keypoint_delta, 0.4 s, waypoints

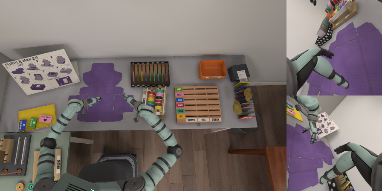R -107 1213 302, -25 94 24, -68 -34 65, 81, tips 13 -10 103, 18 89 104, 3 90 105. L -363 1344 321, 1 100 6, -82 4 -57, 81, tips 13 10 103, 18 -89 104, 3 -90 105. Base. Camera 2206, -1 96 27, 100 1 0

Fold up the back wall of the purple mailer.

R501501500t500500500i500500500m500500500 L493509499501497487501502488t500500500 B500501500
